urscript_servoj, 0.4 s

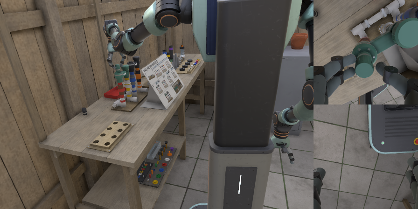R joints -40 0 92 0 -52 -90, 119 -235 685, 0 0 -100, 0 100 0, 126, tips 0 -75 146, 12 74 147, -12 74 147. L joints 44 44 54 31 -105 105, 527 608 1078, 0 -1 -100, 65 -76 0, 32, tips 0 25 145, 12 -24 147, -12 -24 147. Torso joints 853. Base. Camera -798 179 1451, 89 14 -43, 12 -99 -8
servoj([-0.6947, -0.0032, 1.6029, -0.0010, -0.9067, -1.5747]) # right
rq_move(0) # right
set_thumb([0.000, -0.075, 0.146]) # right
set_index([0.012, 0.074, 0.147]) # right
set_middle([-0.012, 0.074, 0.147]) # right
servoj([0.7703, 0.7713, 0.9349, 0.5485, -1.8328, 1.8351]) # left
rq_move(191) # left
set_thumb([0.000, 0.025, 0.145]) # left
set_index([0.012, -0.024, 0.147]) # left
set_middle([-0.012, -0.024, 0.147]) # left
set_torso([0.853])
set_base([0.000, 0.000, 0.0000])

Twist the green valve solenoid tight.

servoj([0.7651, 0.7746, 0.9390, 0.5519, -1.8230, 2.6744]) # left
set_index([0.012, -0.024, 0.146]) # left
set_base([0.000, 0.000, 0.0001])
